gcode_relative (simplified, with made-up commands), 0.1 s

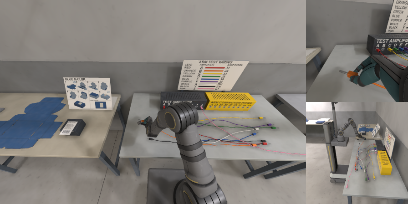R 505 244 74, 32 60 -73, 88 -47 0, 2, tips 13 30 104, 13 50 105, 6 38 53. Base. Camera 21 161 761, 71 2 -70, 3 -100 0

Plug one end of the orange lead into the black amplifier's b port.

G91 G1 X11.3 Y-9.8 Z1.0 A-0.2 B-0.3 C-4.0 S0.0
M100 (thumb) 0.0 1.1 -1.1
M100 (index) 0.3 -1.2 -1.2
